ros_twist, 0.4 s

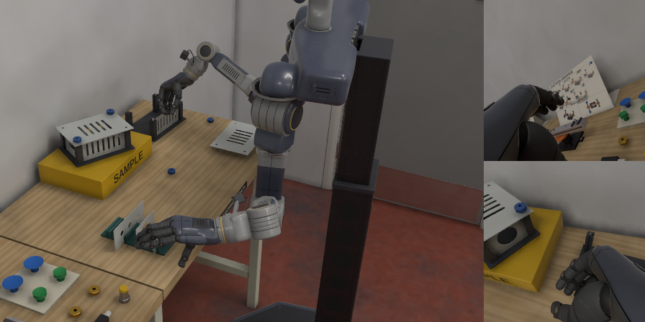R 532 -248 995, -5 60 -80, 97 -17 -19, 15, tips 15 31 125, 21 62 125, 4 62 125, -12 62 122, -28 65 109. L 262 518 1077, 61 21 -77, -72 -26 -64, 96, tips 15 12 123, 21 -106 124, 4 -106 125, -13 -107 122, -28 -104 102. Base. Camera -155 1536 2009, 20 -82 -54, -97 -25 4

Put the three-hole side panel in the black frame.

right_twist: {linear: {x: -0.077, y: 0.226, z: 0.000}, angular: {x: -0.04, y: -0.07, z: 0.04}}
right_gripper: {position: 0.015}
right_thumb: {thumb_x: 0.000, thumb_y: 0.000, thumb_z: 0.000}
right_index: {index_x: 0.000, index_y: 0.000, index_z: 0.000}
right_middle: {middle_x: 0.000, middle_y: 0.000, middle_z: 0.000}
right_ring: {ring_x: 0.000, ring_y: 0.000, ring_z: 0.000}
right_little: {little_x: 0.000, little_y: 0.000, little_z: 0.000}
left_twist: {linear: {x: 0.000, y: 0.000, z: 0.000}, angular: {x: 0.00, y: 0.00, z: 0.00}}
left_gripper: {position: 0.096}
left_thumb: {thumb_x: 0.000, thumb_y: 0.000, thumb_z: 0.000}
left_index: {index_x: 0.000, index_y: 0.000, index_z: 0.000}
left_middle: {middle_x: 0.000, middle_y: 0.000, middle_z: 0.000}
left_ring: {ring_x: 0.000, ring_y: 0.000, ring_z: 0.000}
left_little: {little_x: 0.000, little_y: 0.000, little_z: 0.000}
cmd_vel: {linear: {x: 0.000, y: 0.000}, angular: {z: 0.000}}
